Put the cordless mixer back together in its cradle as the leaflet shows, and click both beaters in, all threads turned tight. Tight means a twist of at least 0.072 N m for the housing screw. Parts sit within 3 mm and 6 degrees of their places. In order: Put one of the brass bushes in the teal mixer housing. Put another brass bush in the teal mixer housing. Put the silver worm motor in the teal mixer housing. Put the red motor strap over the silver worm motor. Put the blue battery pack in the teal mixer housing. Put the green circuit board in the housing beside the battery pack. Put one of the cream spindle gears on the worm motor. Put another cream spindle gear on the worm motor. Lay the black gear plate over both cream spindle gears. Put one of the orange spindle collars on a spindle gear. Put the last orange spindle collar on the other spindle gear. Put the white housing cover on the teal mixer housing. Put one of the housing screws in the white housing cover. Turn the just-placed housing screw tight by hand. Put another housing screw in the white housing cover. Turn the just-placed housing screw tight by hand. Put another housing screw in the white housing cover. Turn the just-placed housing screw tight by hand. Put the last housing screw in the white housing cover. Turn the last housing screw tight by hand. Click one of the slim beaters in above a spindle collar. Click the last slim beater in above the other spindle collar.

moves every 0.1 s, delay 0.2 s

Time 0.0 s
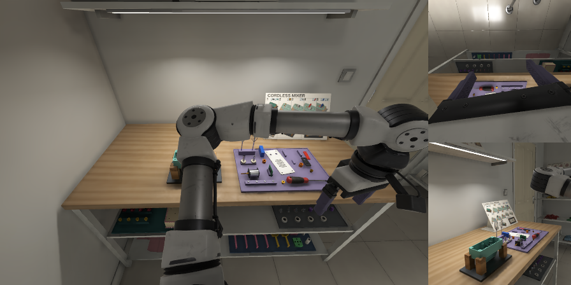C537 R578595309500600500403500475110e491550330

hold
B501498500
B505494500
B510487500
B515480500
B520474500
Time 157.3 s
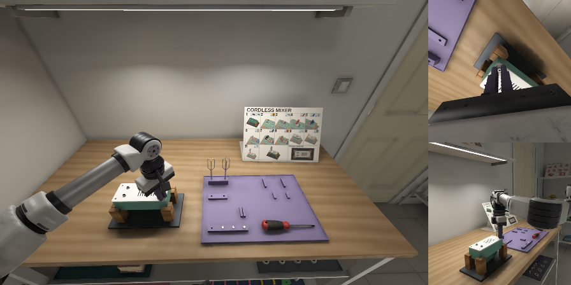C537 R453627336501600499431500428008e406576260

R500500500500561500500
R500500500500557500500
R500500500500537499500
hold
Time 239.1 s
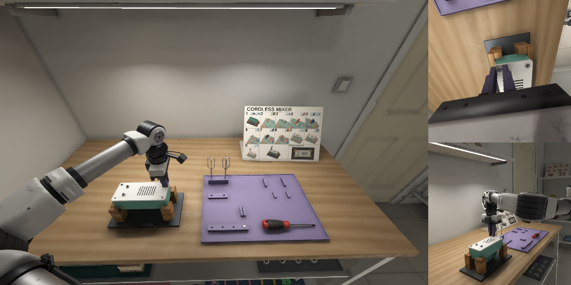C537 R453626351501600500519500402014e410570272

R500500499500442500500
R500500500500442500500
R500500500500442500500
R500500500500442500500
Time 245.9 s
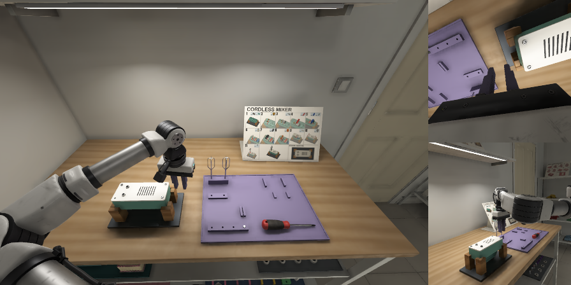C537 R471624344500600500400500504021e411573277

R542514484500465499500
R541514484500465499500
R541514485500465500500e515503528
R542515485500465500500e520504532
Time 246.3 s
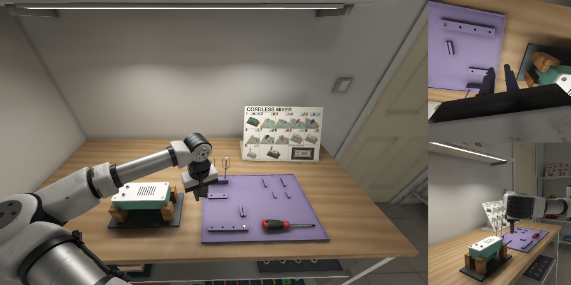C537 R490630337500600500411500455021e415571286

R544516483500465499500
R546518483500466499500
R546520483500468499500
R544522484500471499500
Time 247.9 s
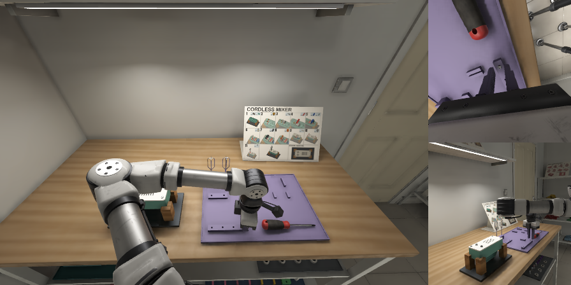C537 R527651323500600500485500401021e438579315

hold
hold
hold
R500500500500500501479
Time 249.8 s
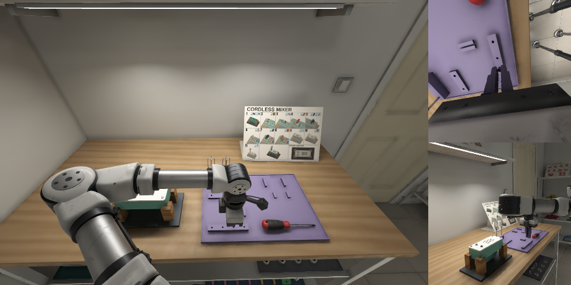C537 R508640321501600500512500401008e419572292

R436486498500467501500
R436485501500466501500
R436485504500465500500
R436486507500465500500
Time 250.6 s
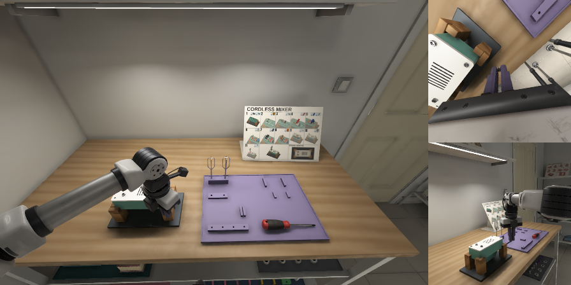C537 R457628323501600500586499449008e406566248

R439488518500471501500
R441489519500473501500
R448494517500479501500
R458499513501485501500
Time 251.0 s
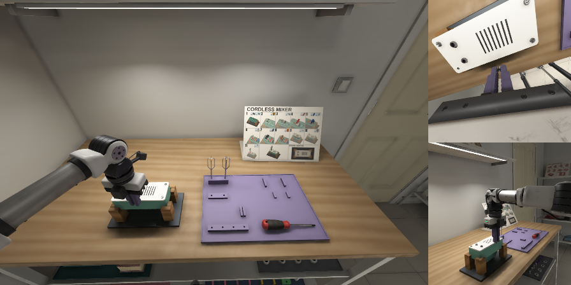C537 R431623329501600499600499494008e407564242

R473504509501491501500
R486506506500496500500
R495505503
R499502501500500500500
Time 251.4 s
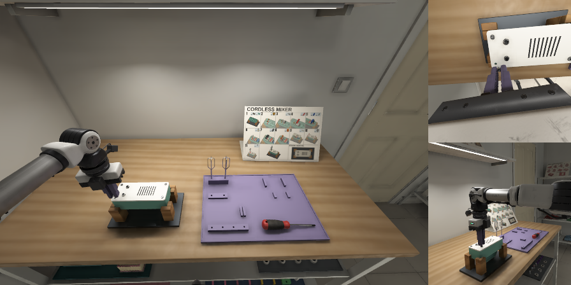C537 R412622334500600500598500519008e407563245

hold
hold
R500501501499500500500
R500502501496500500500
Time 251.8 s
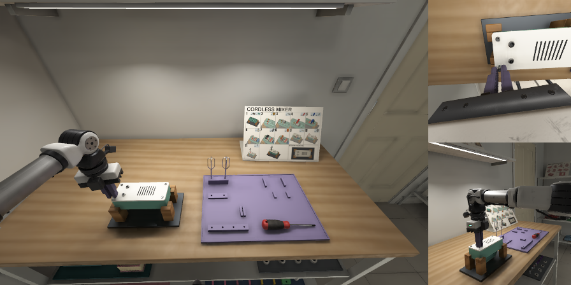C537 R411623335501600500598499520008e407564245

R501503500496500500500
R501503500
R500503500499500500500
R500504500
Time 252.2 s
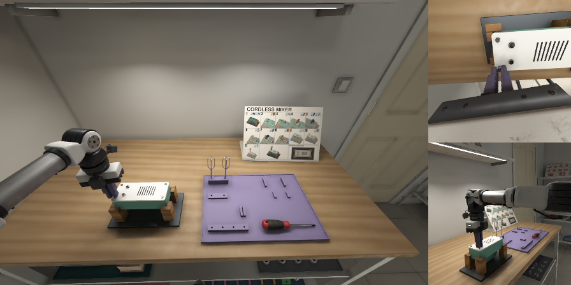C537 R411624335501600496598500520008e407564248

R500504500
R500504500
hold
hold
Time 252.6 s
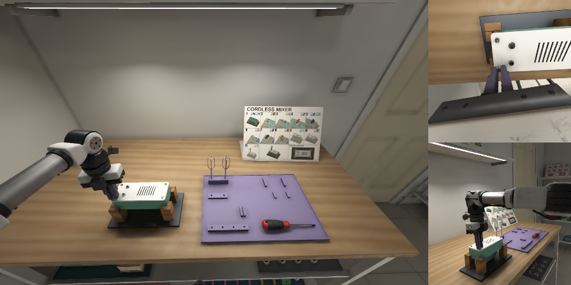C537 R411625335501600495598500520008e407564248

hold
R500501500501523499500
R500501500501546498500
R500501501501556498500
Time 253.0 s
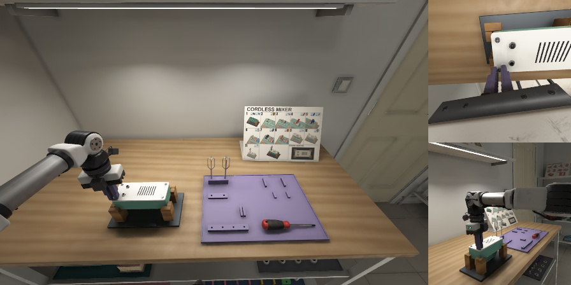C537 R411626335501600495598500520008e407564248

R500500500501557497500
R500500500501557497500
R500500500501557498500
R500500500501557499500
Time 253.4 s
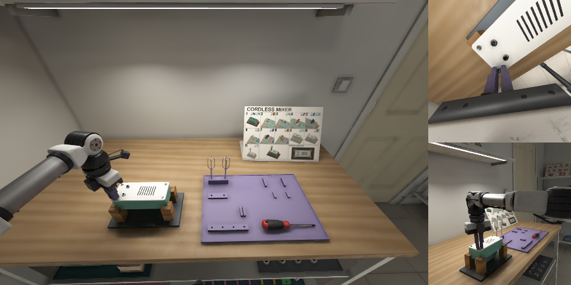C537 R411626335500600496586498449008e406568247

R500500500500556498500
R500500500500556498500
R500500500501557499500
R500500500501557499500
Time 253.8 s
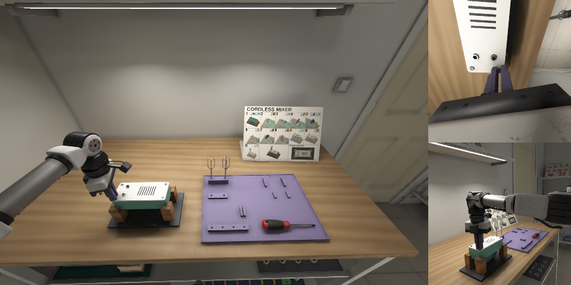C537 R411626335501600497510497401008e406571247

R500500500501557499500
R500500500501557499500
R500500500501557500500
R500500500501556500500
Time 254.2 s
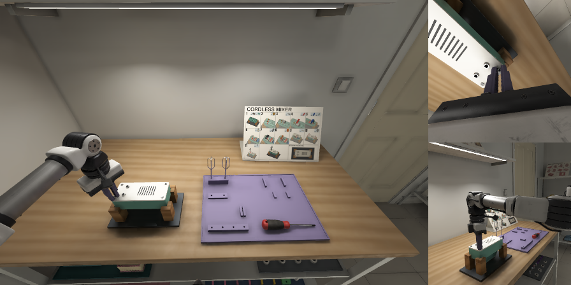C537 R411626335501600498441499419008e405573247

R500500500500553500500
R500500500500534500500e500505501
hold
R500500500500502500500
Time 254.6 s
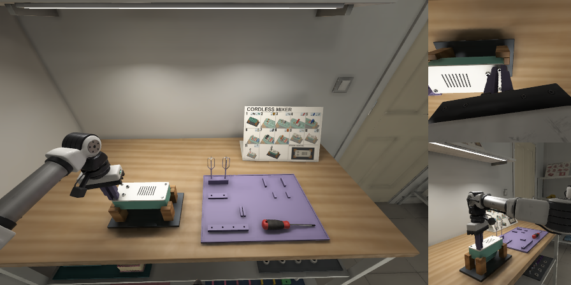C537 R411626335500600499401500487008e405575246

hold
hold
R500500499500500500510
R500500499500500500506
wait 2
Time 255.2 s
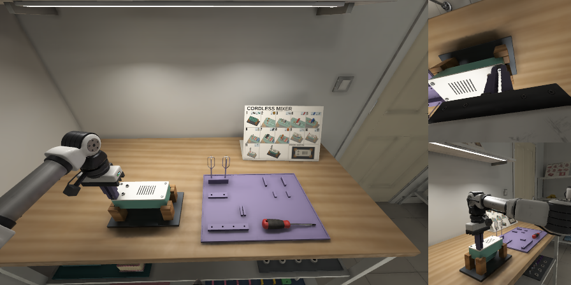C537 R411625335500600499400500499008e405575246

hold
hold
R500500501500496500500
R500500501500475500500
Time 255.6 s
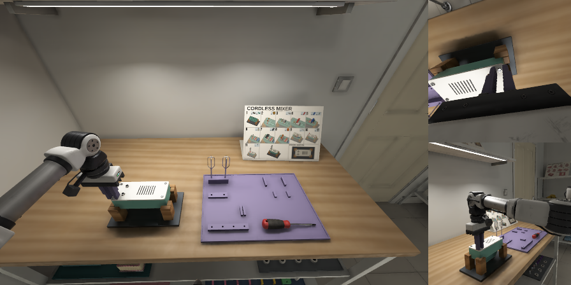C537 R411625335500600499400500499014e405575246

R500500500500453500500
R500500500500441500500
R500499500500439500500
R500499500500438500500
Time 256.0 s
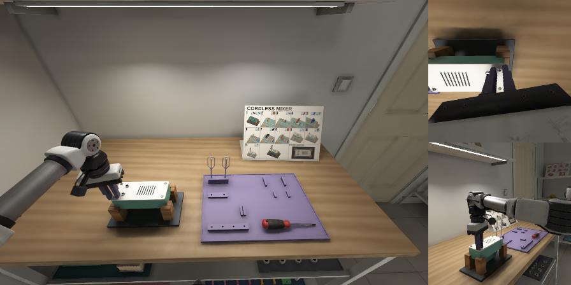C537 R411625335500600499406500465014e405574246

R500500500500438500500
R500500500500439500500
R500500500500439500500
R500500500501439500500e501495499
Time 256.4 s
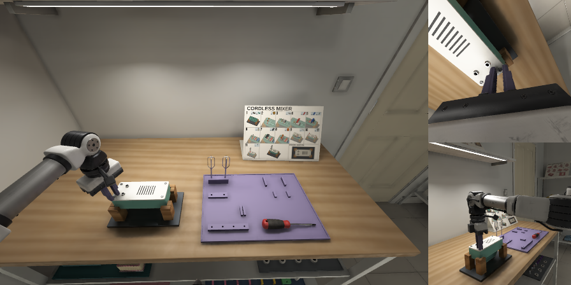C537 R411625335501600499470499405014e406571246

R500500500501439500500
R500500500500438500500
R500499500500438500500
R500500500500439500500e501493501
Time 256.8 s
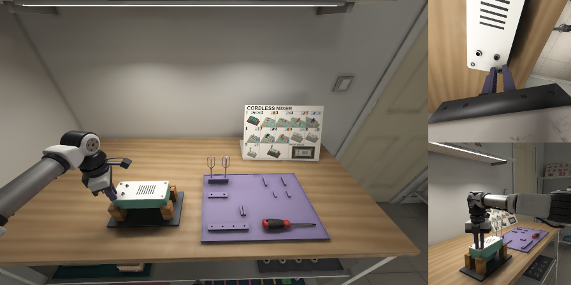C537 R411624335501600500555500416014e406568245

R500500500500439500500
R500500501500439500500
R500500500500439500500
R500500500500438500500
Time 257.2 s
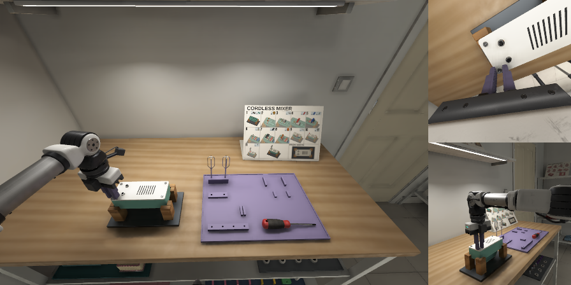C537 R411625335500600500600500491014e407564246

R500500500501438500500
R500500500500439500500e502491500
R500499500500439500500
R501500500500439500500
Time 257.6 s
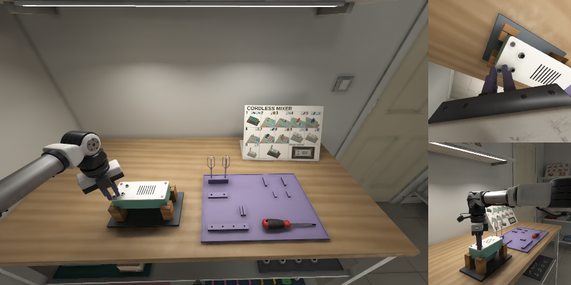C537 R411625335500600500569500573014e408559246

R500500500500439500500
R500500501500439500500
R500500500500438500500
R501500500501438500500e504488500
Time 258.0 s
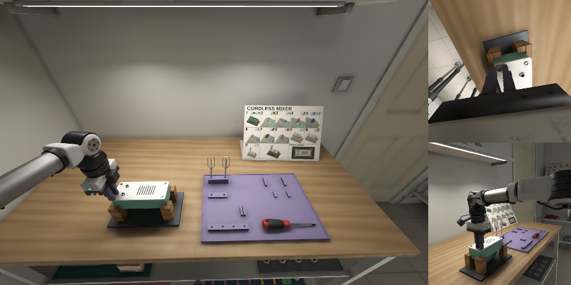C537 R411625335500600500487500599014e409555246

R500499500501443500500
R500499500500464500500
R500500500500486500500
hold
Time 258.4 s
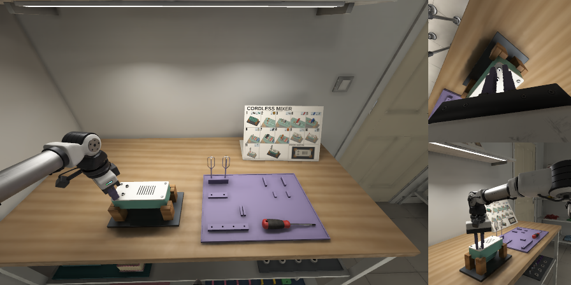C537 R411625335500600500415500553014e411549247

hold
R499500499500501500486
R499500498
hold
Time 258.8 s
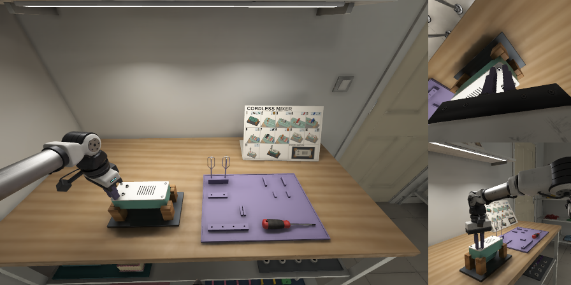C537 R411625335500600500409500542014e411548247

R500500499500504500500
R500500500500524500500
R500500500499547500500
R500500500499558500500
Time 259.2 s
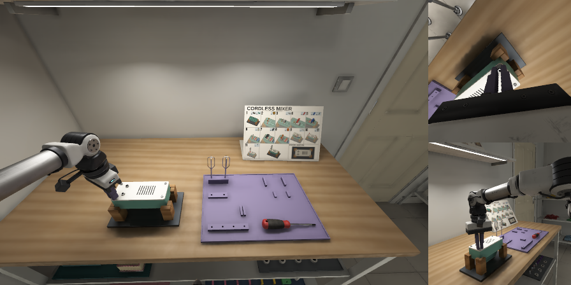C537 R411625335500600500416500555008e411549246

R500500500500561500500
R500500500500561500500
R500500500500561500500
R500500500500561500500
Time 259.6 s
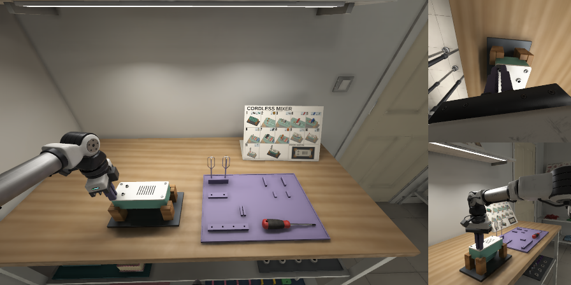C537 R411625335500600500488500599008e409555245

R500500500500561500500
R500500500500561500500
R500500500500561500500
R500500500500561500500e497514500
